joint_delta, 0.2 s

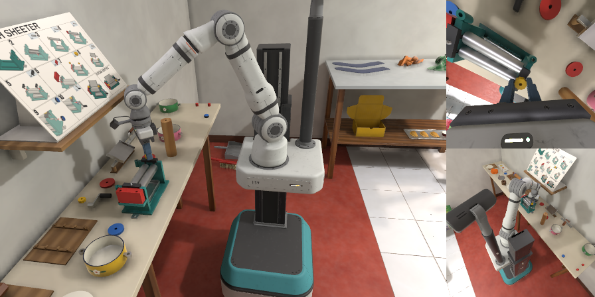R joints 63 17 109 0 55 -11, 273 -424 134, 0 0 -100, -79 -61 0, 25. Torso joints 399. Base. Camera 1151 75 713, -84 -20 -51, -20 98 -6

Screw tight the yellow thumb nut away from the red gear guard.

R501498503500498816494
